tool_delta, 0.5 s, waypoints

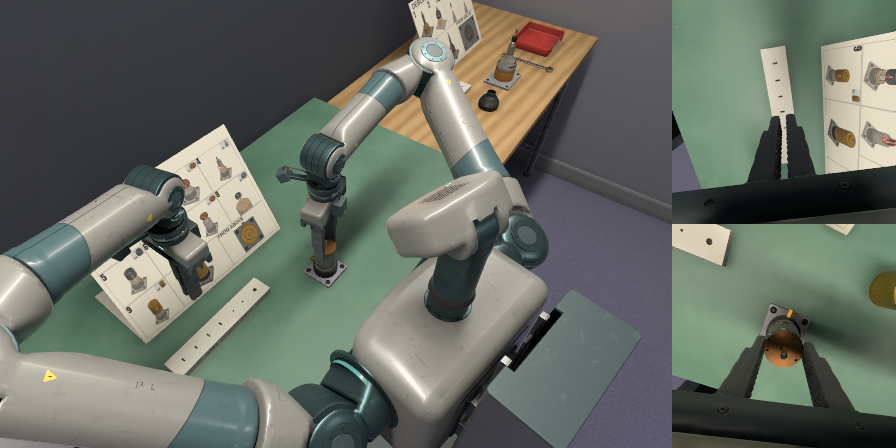R -18 843 695, 1 100 0, 40 0 92, 49. L -268 765 518, 0 100 0, -81 0 59, 7. Camera 1802, 1 74 67, 100 -1 0

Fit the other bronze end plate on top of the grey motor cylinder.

R500500503500500500515 L500500500500500500501
